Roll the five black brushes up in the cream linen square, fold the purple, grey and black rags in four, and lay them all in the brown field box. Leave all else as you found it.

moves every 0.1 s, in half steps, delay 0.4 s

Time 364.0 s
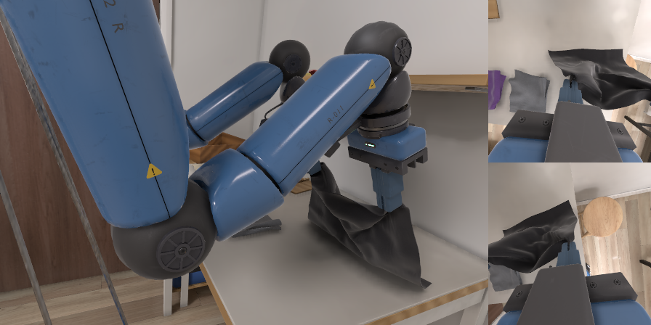C515 R563541354536592517542500409002e485535312 L542541398536592517543500410003e454531394

R500460500e500460500 L500460500e500460500
R499458502e500460500 L500458500e500460500
R499460502e500460500 L500460500e500460500
R500462500e498460499 L500462500e500460500
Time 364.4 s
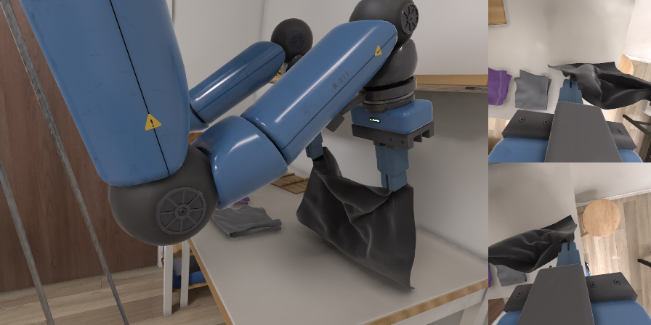C515 R562532354536592517542500409002e485526312 L542532398536592517543500410003e454522394

R500470500e495462497 L500470500e496462500
R500480500e493470496 L498480499e496472500
hold
hold
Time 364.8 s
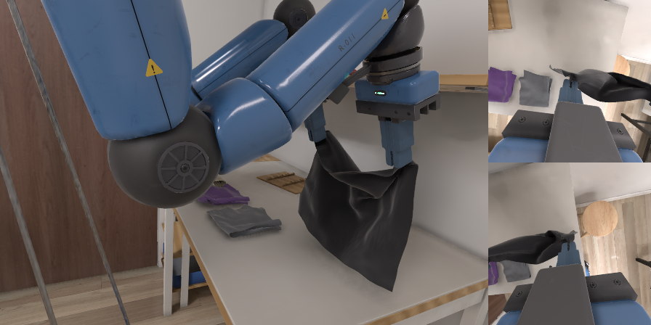C515 R562523355536592517542500409002e485517312 L542523398536592517543500410003e454513394

hold
R500498500
hold
hold
